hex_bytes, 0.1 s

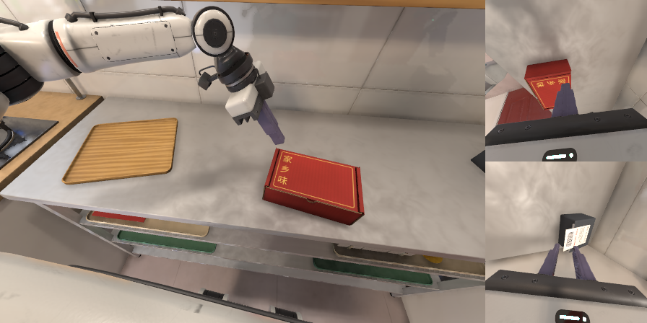R 781 319 206, 21 72 66, -3 -67 75, 34. L 88 309 334, 53 85 -3, 25 -12 96, 0. Base. Head 12 50. Camera 437, 0 77 64, 100 0 0

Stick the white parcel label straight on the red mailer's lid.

8057EC8577FD80D7F5BBA800800800800800800FF2800800800800800
